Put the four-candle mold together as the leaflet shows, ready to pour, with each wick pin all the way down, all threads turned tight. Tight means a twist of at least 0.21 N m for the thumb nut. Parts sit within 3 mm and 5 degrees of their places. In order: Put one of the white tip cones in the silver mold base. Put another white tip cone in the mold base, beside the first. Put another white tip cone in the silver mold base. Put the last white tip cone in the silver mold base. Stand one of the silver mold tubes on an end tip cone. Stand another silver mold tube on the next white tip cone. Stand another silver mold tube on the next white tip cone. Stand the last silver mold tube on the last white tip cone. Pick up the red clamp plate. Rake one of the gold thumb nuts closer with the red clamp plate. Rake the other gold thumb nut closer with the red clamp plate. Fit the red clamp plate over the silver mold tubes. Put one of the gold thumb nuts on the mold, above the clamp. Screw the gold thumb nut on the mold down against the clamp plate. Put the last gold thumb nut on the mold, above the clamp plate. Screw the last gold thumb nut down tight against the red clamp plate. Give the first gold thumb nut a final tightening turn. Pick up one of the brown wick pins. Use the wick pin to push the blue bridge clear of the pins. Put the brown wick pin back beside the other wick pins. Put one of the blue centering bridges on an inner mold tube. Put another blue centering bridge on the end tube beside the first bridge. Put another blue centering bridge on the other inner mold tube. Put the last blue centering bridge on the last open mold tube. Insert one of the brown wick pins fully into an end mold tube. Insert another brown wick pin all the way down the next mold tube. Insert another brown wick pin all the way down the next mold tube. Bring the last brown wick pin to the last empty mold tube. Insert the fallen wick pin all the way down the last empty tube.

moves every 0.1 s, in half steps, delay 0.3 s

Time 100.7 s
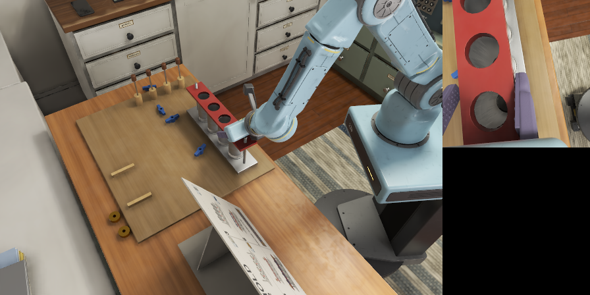C550 R511686425461568562584499554064e568579408

R502490501
R502470501500498500500
R498452499498496499478
R485454486494486494500
R466470471490476489500
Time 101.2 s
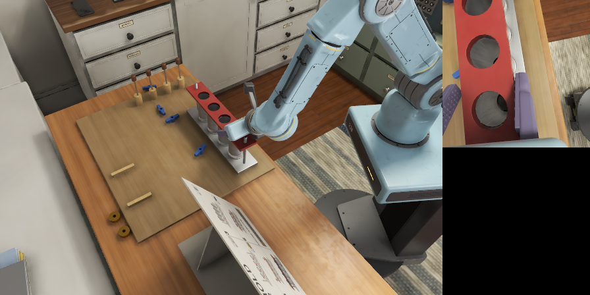C550 R511684425461569562584499554064e569578408

R445496456490470489500
R431518441490466489500
R425530435490466489500
R425530435490466489500
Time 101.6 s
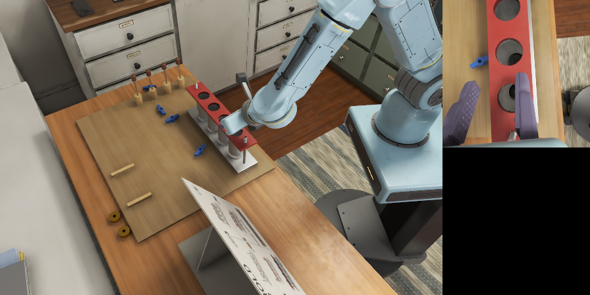C550 R506676421457574553576498565042e574573412

R423530434490466489500
R423530434490466489500
R426530434490464489500
R426530434490464489500
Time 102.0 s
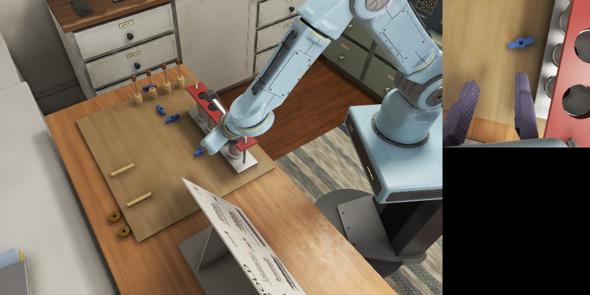C550 R490681406453581536557497582042e566579413

R423530434493466496500
R421530435497464505500
R423528434499464513500
R425528435498466518500
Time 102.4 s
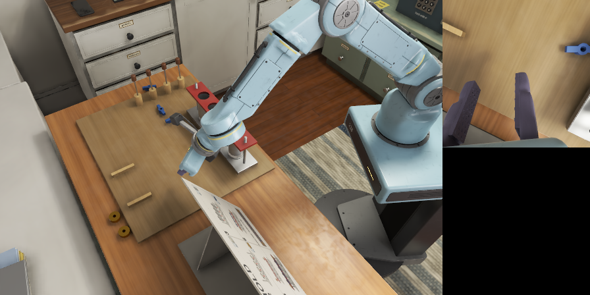C550 R476687394453586520537498593042e555590416

R425528435500466519500
R424526437500466519500
R425526435498466518500
R428526435499466516500
